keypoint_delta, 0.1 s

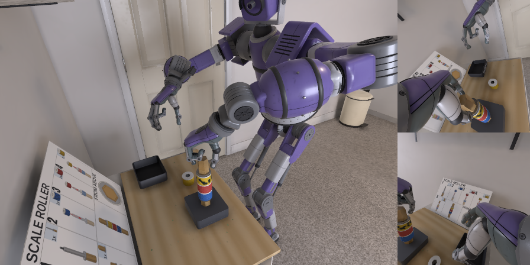R -131 372 692, 15 91 -39, -81 -11 -57, 64, tips 15 8 124, 24 86 125, 6 86 125, -10 40 66. L -15 395 496, 1 100 -1, 94 -1 -34, 26, tips 15 -19 124, 15 -75 125, 6 -44 74, -10 -40 66. Base. Camera 607, -3 51 86, 100 7 0

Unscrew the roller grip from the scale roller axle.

R500500500504501503496500497t500500500i500500500m500500500r500500500 L499500500480501494520500506t500489500i500511500m500500500r500500500 B500500500
